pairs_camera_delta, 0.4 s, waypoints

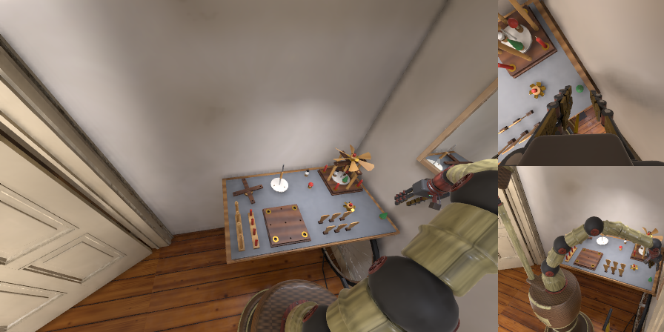R 766 175 818, 9 50 86, 93 26 -25, 39. Base. Camera 910, 0 -69 -72

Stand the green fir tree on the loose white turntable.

position x=+1 y=+4 z=+4 rotation rx=+0.0 ry=+0.1 rz=-0.1 | base forward=+0 left=+0 turn_left=+0.0
